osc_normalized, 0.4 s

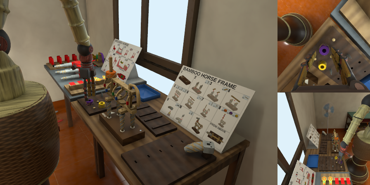R 429 257 796, 0 0 -100, 68 74 -1, 60. Base. Camera 109 -818 1320, 48 77 -42, 86 -52 2

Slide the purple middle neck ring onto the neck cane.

[0.002, 0.007, -0.028, 0.000, 0.000, 0.000, 0.09, 0.000, 0.000, 0.000]
